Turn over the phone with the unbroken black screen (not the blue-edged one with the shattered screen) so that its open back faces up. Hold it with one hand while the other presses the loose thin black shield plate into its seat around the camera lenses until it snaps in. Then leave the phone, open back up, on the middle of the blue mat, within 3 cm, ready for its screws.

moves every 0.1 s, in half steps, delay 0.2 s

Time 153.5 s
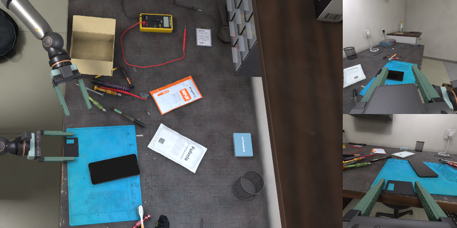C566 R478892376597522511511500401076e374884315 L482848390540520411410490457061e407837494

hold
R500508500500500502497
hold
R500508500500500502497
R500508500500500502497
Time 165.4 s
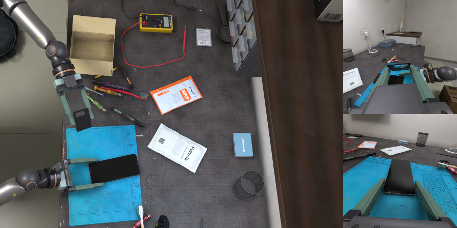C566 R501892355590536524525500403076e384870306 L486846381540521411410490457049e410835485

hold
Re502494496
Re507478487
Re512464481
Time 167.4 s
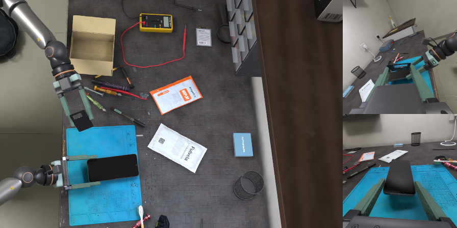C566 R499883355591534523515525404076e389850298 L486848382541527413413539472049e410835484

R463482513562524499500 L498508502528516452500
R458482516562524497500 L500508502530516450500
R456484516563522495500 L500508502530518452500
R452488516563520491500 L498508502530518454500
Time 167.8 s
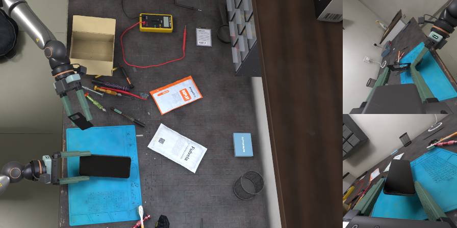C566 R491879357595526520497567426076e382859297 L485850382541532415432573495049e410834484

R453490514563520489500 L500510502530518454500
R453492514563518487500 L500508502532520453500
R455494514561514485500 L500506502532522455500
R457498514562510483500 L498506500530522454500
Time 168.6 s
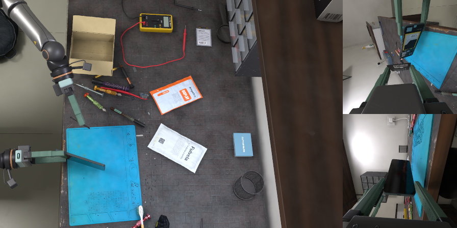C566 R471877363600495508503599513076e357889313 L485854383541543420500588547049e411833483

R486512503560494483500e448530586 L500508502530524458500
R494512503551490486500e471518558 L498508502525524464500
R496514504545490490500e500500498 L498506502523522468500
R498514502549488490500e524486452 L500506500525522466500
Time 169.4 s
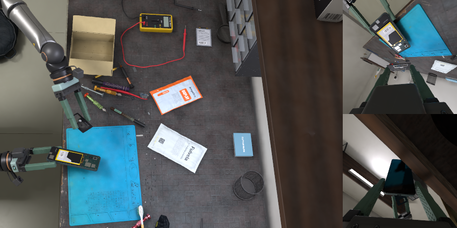C566 R467884364596471505512555583076e346898327 L485857383541552425563543565049e411831481

R500522500556480497500 L498506502527526466500
R500518500548484498500 L500504502523520472500
R500512500534488499500 L500502500514514481500
R500506500518492500500 L500502500507508491500
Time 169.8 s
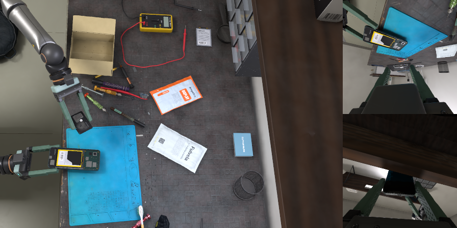C566 R467889364594465505500513599076e352895322 L484858384541557429583509555049e411830479

hold
R500500500502500500500 L500500500
L500500502500500500500
hold
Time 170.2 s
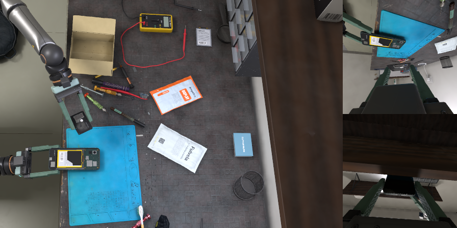C566 R467891364593465505495501600076e353895321 L485858384541557429586500551049e411830479

R500498500500500498500
hold
hold
R500500500
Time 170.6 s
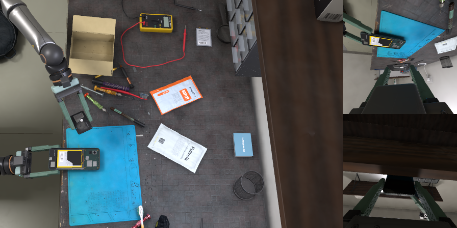C566 R467891364593465505495501600076e353895322 L485858384541558429586500551049e411830479

R500504500
R500506500
R500506500
R500504500
R500506500
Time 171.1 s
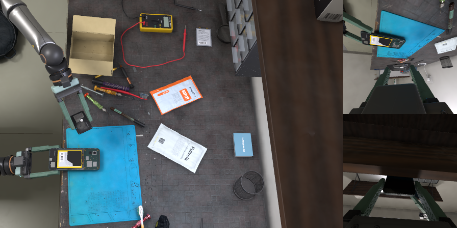C566 R467892364593465505495501600076e354895322 L485859384541558429586500551049e411830479

R500506500
R500504500
R500504500
R500506500
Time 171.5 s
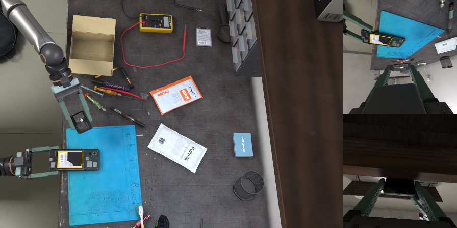C566 R467893364593465505495501600076e354895322 L485859384541558429586500551049e411830479

R500506500
R500500500500500500500
hold
hold
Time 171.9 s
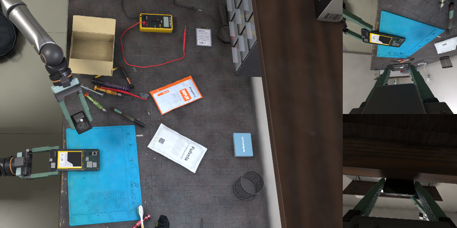C566 R467894364593464505495500600076e355895322 L484858384541557429586500551049e411830479

hold
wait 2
R500500500500500500510
R500500500500500502500
hold
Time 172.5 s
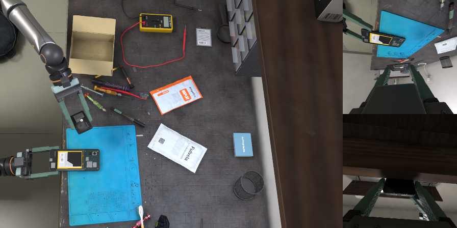C566 R467894364593464505495501600076e354895322 L485858384541557429586500551049e411830479

hold
R490498499
R478498500
R462496499498500500500
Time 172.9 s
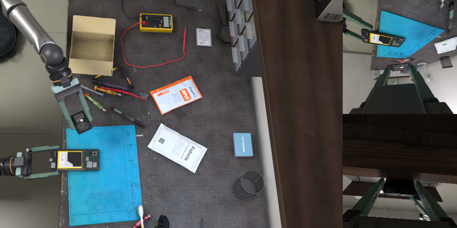C566 R467894364594465505495501600080e354895322 L485858384541557429586500551049e411830479

R454492498494502501500
R458490498479506506500
R470488499463510511500
R486488499449514514500
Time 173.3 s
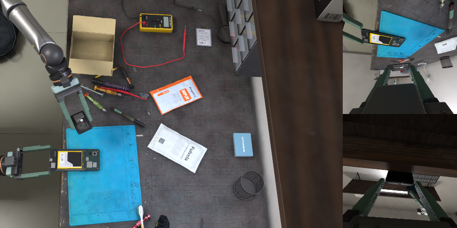C566 R458892363594466505496505600080e348894319 L485858384541557429586500551049e411830479

R500490502440516517500e455512530
R504490502438514517500e456518546
R504488500440510515500e474508526
R504488498440510515500e510492481
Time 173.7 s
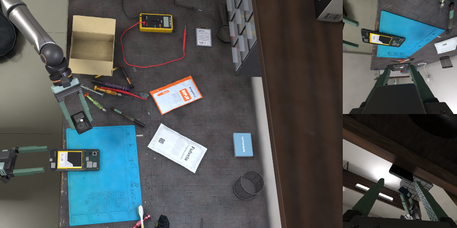C566 R456890363598480506503542591080e338895321 L485858384541557429586500551049e411830479

R504490498434508518500e541474439
R504492500426506522500e556466429
R504492500420500523500e564460431
R504492500420496525500e567456440
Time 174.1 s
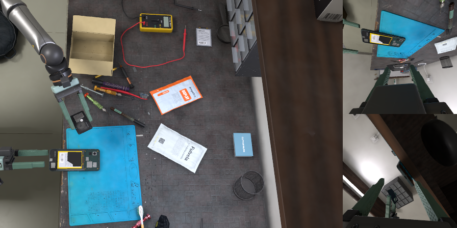C566 R457887363600495505500579561080e339893318 L485858384541557429586500551049e411830479

R504492500420494523500e571452448
R502490498420490523500e570450458
R502490498420484523500
R502490500422480523500
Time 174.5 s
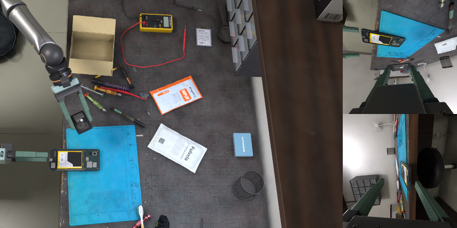C566 R458885363599516505484599505080e354884305 L485858384541557429586500551049e411830479

R502488500424476524500
R502486500422472525500
R502488498426468524500
R502488500428464524500
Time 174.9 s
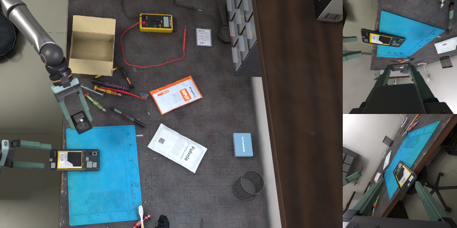C566 R458882363593536505472580447080e368873298 L485858384541557429586500551049e411830479

R500488500430460524500
R500488500431456526500
R508492501440458523500
R520498500450462520500
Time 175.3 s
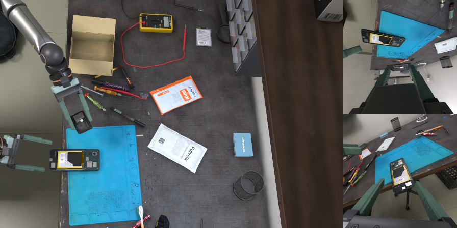C566 R458879363584555504482535408080e379861296 L485858384541557429586500551049e411830479

R536510501467474513500
R550522504483486507500
R548524504494494503500
R534518501498498500500
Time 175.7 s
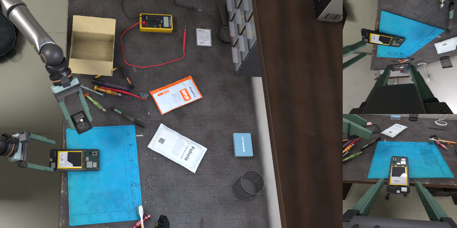C566 R464880363575566503503502400080e387854298 L484858384541557429586500551049e411830479

R520508500
hold
hold
R504508502
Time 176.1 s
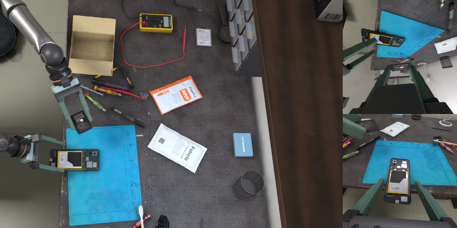C566 R471883364575567503505500400080e390855301 L485858384541558429586500551049e411830479

R510518503
R514526503
R514528503
R508528503
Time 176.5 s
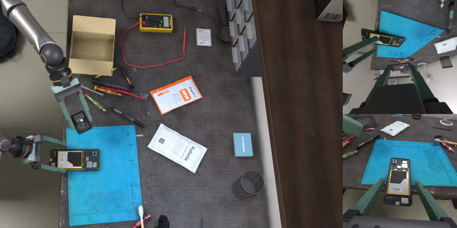C566 R472885364575566503505500400080e390856302 L485858384541557429586500551049e411830479

R502522502
R500514500
R500510500
hold
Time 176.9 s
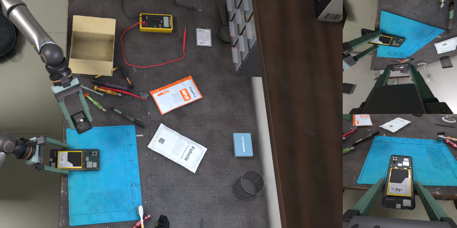C566 R474891365575566503505500400080e390858303 L485858384541557429586500551049e411830479

R500502500
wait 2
R500500500500500500492
hold
R500500500500500500492
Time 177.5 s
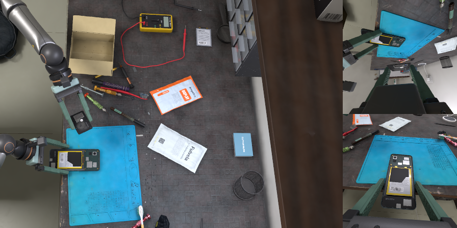C566 R474892365575566504505500400080e390859303 L485858384541557429586500551049e411830479

hold
hold
hold
R500494500 L498504502
R500488500500496500500 L497510506500498500500
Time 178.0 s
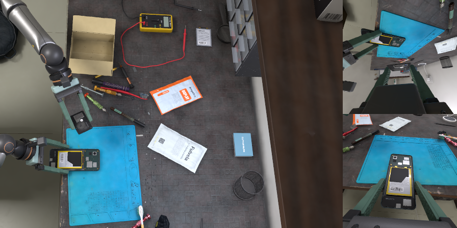C566 R474892365575566504505500400076e390859303 L485858384541557429586500551049e411830479

R500482500500490500500 L495518510
R500482502500482500500 L491524511498498498500
R497488506500472498500 L487534515498496498500
R497494506500466498500 L486540517498494498500
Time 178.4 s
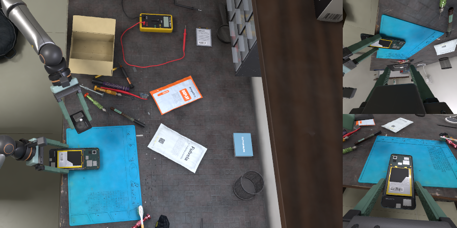C566 R474890365574567508510500401076e389858302 L484861385542557430586500552049e411830481

R495498506500464498500 L489546515
R495500506500464500500 L491548515500496500500
R494504505500464500500 L493548511500496500500
R495504506502466498500 L494546505
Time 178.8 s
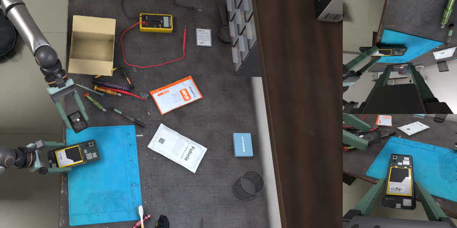C566 R473889366570566526535500406076e385853296 L481870389545556431584500555049e410834486

R498508502500474498500 L498542504
R498512502500484500500 L500532502
R498514502500492500500 L500520500
R498512500 L500514500
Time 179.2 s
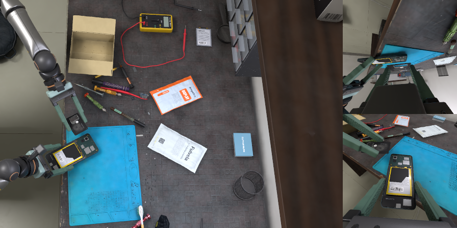C566 R472890367563566541555500417076e382850293 L480880390546556431583500556049e409839488

R498506500 L500506500
hold
hold
L505502492
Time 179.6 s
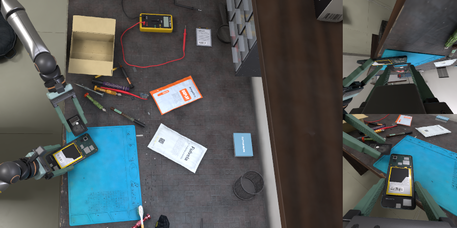C566 R472892367563565543557500418076e382850293 L480883390546556431583500556049e408841488

L510506483
L517512471
L525514462
L530516456
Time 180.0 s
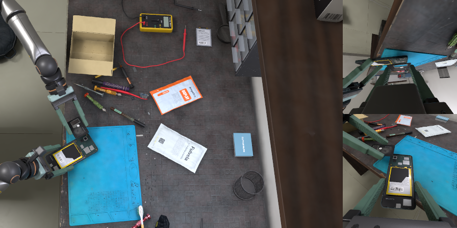C566 R472892367563565543557500418076e382850293 L482883388546556431583500556049e409841485

L530518456
L523518464
L516516475
L509512489500500500500
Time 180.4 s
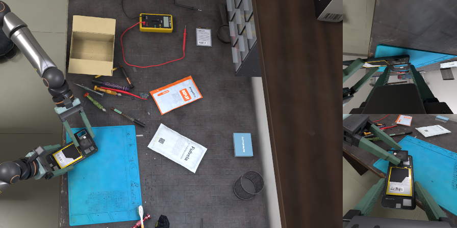C566 R472892367563565543557500418076e382850293 L488887378546556431583500555049e410844472

L504510496
L502508500
hold
L500504500
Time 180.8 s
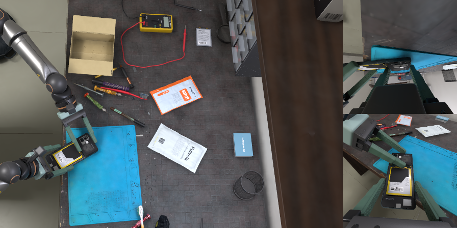C566 R472892367563565543556500417076e382850293 L489889376546556431583500555049e410847466

L500504500
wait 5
L498504498
hold
hold
L500500500500500500500
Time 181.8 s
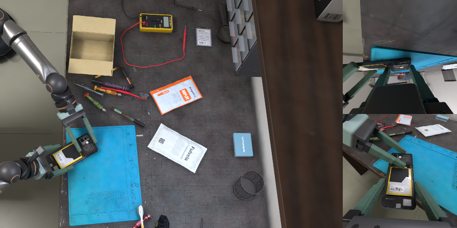C566 R472892367562566543556500417076e382850293 L489890376547556431583499556049e410847466

hold
hold
hold
L500502500500500500508
hold
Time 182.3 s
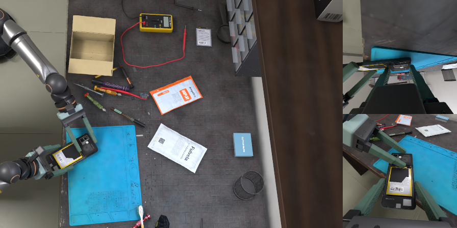C566 R472892367562565543556500417076e382850293 L489890376547555431583499556049e410847466

hold
hold
hold
hold
L500500498
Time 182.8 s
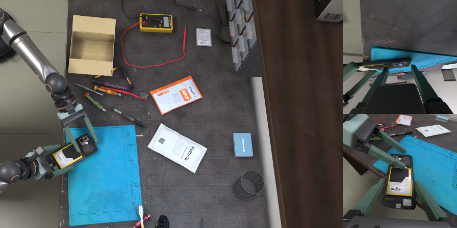C566 R472892367562565543556500417076e382850293 L490890376547555431583499556057e410847466

L498496498502500502500
L498490498
L498484498
L500486500
hold
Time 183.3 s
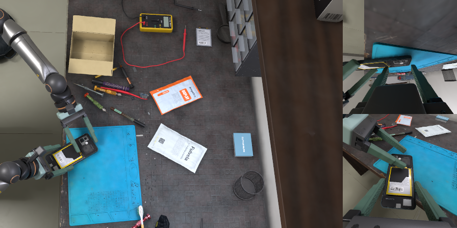C566 R472892367563565543557500418076e382850293 L489888375546556431583500556057e410846466

hold
hold
L502502502500500502496
L504506504502500502500
L504508504504498502496
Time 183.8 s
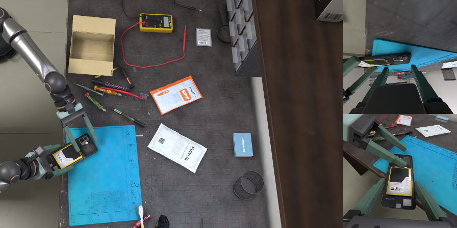C566 R472892367563565543557500418076e382850293 L489887376546556432583500556057e410845466

L502508504504498502500
L502506502502500502496
L502504500
L500504500500500500496
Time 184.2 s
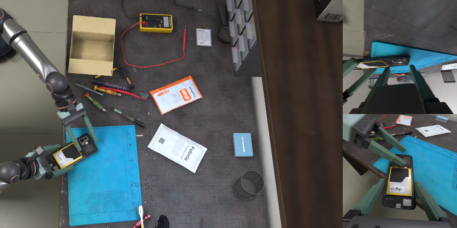C566 R472892367563565543557500418076e382850293 L490888376546559433583500556051e410845465

L500506500
L500504500500500500496
L500502500
L500502500500500500496
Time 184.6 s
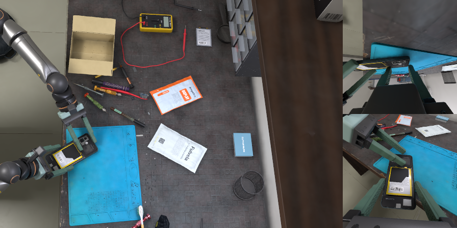C566 R472892367563565543557500418076e382850293 L490889377545559433583500556043e410845465

hold
L500502500500500500496
hold
L500500500500500500496
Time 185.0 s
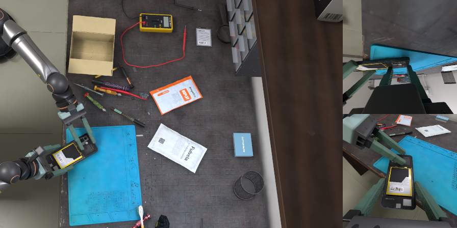C566 R472892367563565543557500418076e382850293 L490889377545559433583500556035e410845465

hold
L500500500500500500496
hold
L500500500500500500496
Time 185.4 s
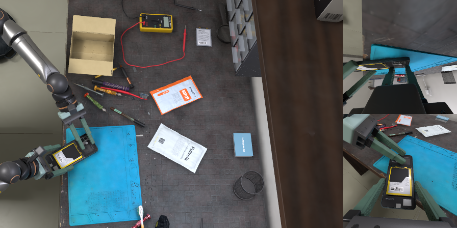C566 R472892367562565543557500418076e382850293 L490889377545559433583500556027e410845465

L500502500
L500506500500500500496
L500512500
L500518500502500502496
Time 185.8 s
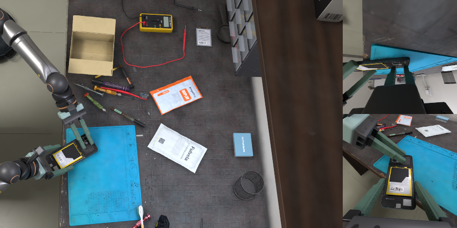C566 R472892367562565543557500418076e382850293 L490889376545558433583500556019e410845465

L500522502
L498528502502500502497
L498532502
L498536504504500502497
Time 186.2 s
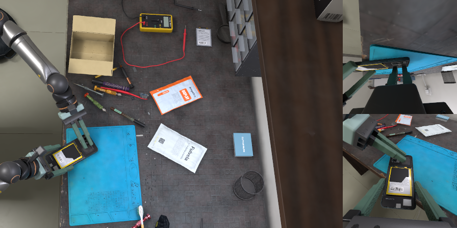C566 R472892367562566543556501417076e382850293 L490890376546558432583500556011e410846464

L496538504506500505500
hold
L494540503
L496542504
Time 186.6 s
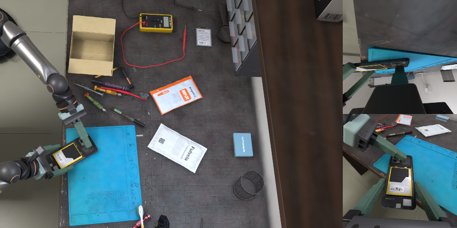C566 R472891367562566543556500417076e382850293 L490890376547556432582500557000e410847464

hold
L494544505
hold
hold
hold
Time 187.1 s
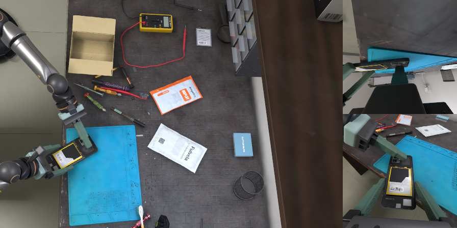C566 R472891367562566543556500417076e382850293 L491890376547555431582500557000e409847464

L494534505507500507540
L491524507
L491504511
L491486511
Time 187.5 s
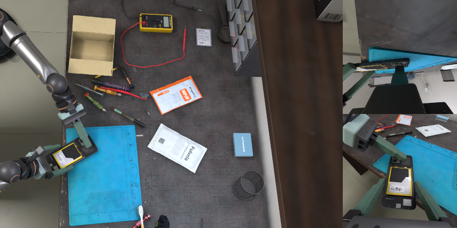C566 R472891367562566543556500417076e382850293 L490890376547555431582500557002e410847465

L495474506
L498472504502500502500
hold
hold
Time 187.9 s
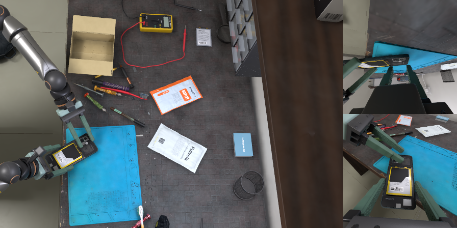C566 R472891367563565543557500418076e382850293 L489886378546558433582500557038e410844468

L500500498
hold
hold
L500500500
R500502500 L498496502
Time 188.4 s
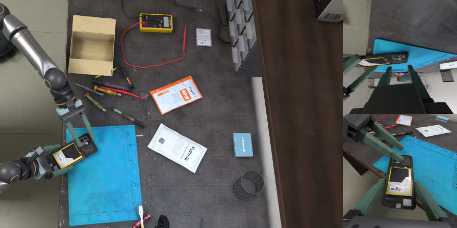C566 R472891367562565543557500418076e382850293 L489885378545559433582501557040e411843469

R500496500 L497490508
R508490497498504500500 L495478516500502500500
R523482490500512500500 L490462523
R540480483502520498500 L483448533502502500500
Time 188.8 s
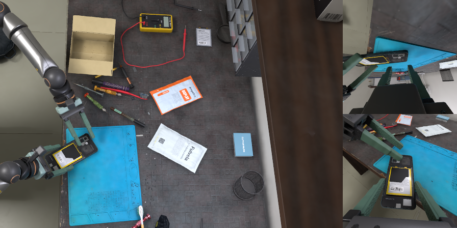C566 R472891367562566542556500417076e382850293 L488884379545559433583500556040e411842470

R554486477500528498500 L481440538502504500500
R565490469500534496500 L480434542502504502500
R567492468500534496500 L478434540502504502500
R565496469500534496500 L478432540502504500500
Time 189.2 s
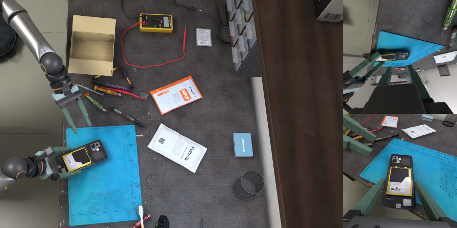C566 R482888363569566531541500409076e386851296 L485872387544560433584500555040e411836480

R561498471500532498500 L480434542502504500500
R548502476500526498500 L481438538
R531508485500518498500 L483446533500504502500
R515512491 L486458525
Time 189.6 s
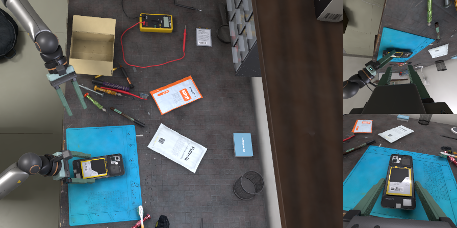C566 R495888356575565513518500402076e393853303 L480857396542561433585499553040e409828490

R506512497500502498500 L492472517500502500500
L495484508
R500502500 L498494504
hold
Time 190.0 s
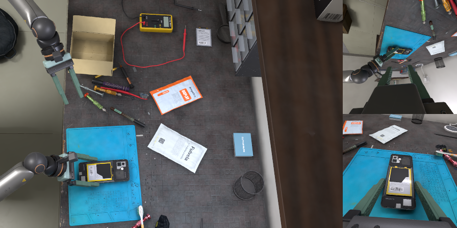C566 R499890354576564509512500401076e396855306 L477849401541561432586500551040e407824495

R498500500
hold
R500500500
R500504500
R500506500
